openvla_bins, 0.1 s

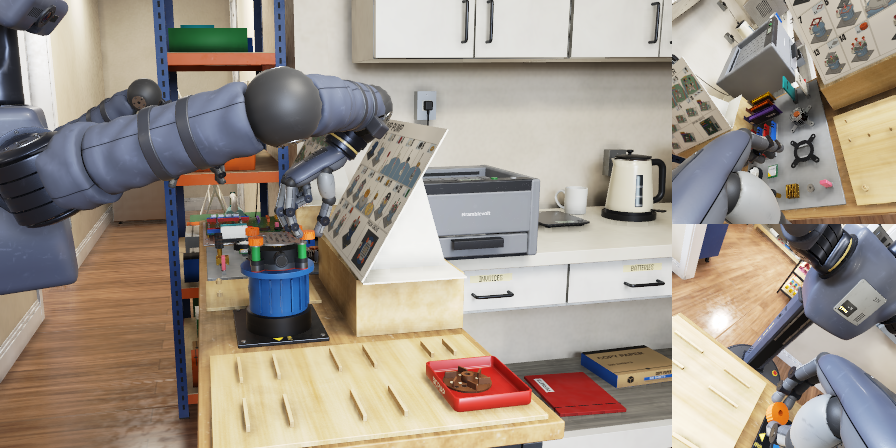R -47 8 1073, -2 98 20, -97 2 -24, 18, tips 15 29 125, 24 61 125, 6 62 126, -10 43 56, -22 42 51. L -318 -99 1527, 1 98 20, -85 12 -52, 96, tips 15 12 123, 21 -106 124, 4 -106 125, -13 -107 122, -28 -104 102. Base. Camera 446, -1 -98 -20

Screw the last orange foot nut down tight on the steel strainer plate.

126 123 142 128 100 123 8 128 128 128 128 128 128 128 128 128 128 128 128 128 128 128 128 128 128 128 128 128 255 128 128 128 128 128 128 128 128 128 128 128 128 128 128 128 128 128 128
